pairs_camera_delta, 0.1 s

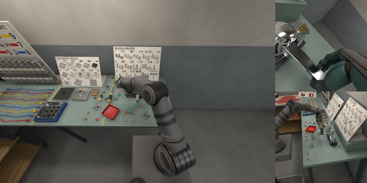R -2 51 778, 0 64 77, 100 4 -4, 22, tips 13 23 104, 19 58 105, 5 58 105. Base. Head 0 50. Camera 1526, 0 -64 -77

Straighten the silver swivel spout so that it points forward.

position x=+2 y=+0 z=+0 rotation rx=+0.0 ry=-0.3 rz=-0.4 grip=-15 thumb thumb_x=+3 thumb_y=+29 thumb_z=-12 index index_x=-1 index_y=-15 index_z=-5 middle middle_x=-1 middle_y=-16 middle_z=-6 | base forward=+0 left=+0 turn_left=+0.0
